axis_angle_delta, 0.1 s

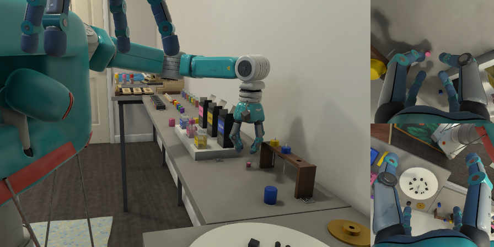R 295 -141 324, 0 0 -100, 0 100 0, 126, tips 0 -73 123, 72 0 123, 0 72 123, -72 0 123. L 478 363 57, -1 0 -100, -81 -59 1, 36, tips 0 25 123, 25 0 123, 0 -25 123, -25 0 123. Base. Camera 424 -423 321, -14 96 -25, 99 15 1

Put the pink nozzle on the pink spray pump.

right position: 0.0 0.0 0.0
left position: 0.2 -0.1 -1.0; gripper: 3.5; thumb: 0.0 -0.1 0.0; index: -0.1 0.0 0.0; middle: 0.0 0.1 0.0; ring: 0.1 0.0 0.0
base: 0.0 0.0 0.0
